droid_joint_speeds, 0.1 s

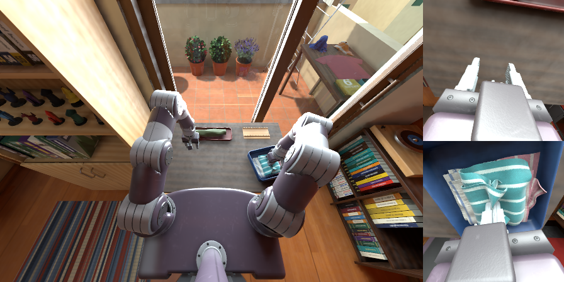R joints 31 44 48 73 0 15 -44, 380 -378 51, 0 0 -100, 24 -97 0, 4. L joints -9 60 5 96 0 20 4, 478 123 105, 0 0 -100, -8 -100 0, 55. Torso joints 832. Base. Head 0 57. Camera 13 -1 894, 54 0 -84, 0 -100 0

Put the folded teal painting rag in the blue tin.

[0.01, 0.07, -0.01, -0.05, 0.00, -0.01, -0.01, 0.94, 0.00, 0.00, 0.00, 0.00, 0.00, 0.00, 0.00, 0.41, 0.000, 0.000, 0.000, 0.00, 0.00, 0.00]
